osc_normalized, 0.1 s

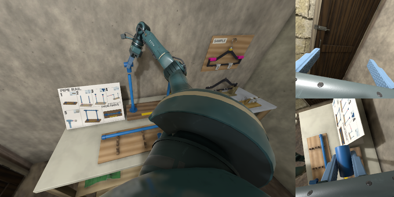R 490 -552 1238, 35 33 -87, 68 -74 -1, 29. L 430 471 1386, 98 18 -7, 19 -98 11, 110. Base. Head -60 37. Camera 73 -75 1441, 40 -70 -60, -87 -50 0

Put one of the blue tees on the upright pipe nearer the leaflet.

[0.000, 0.000, -0.012, 0.000, 0.000, 0.000, 1.00, 0.000, 0.000, 0.000, 0.000, 0.000, 0.000, -1.00, 0.000, 0.000, 0.000, 0.000, 0.000]
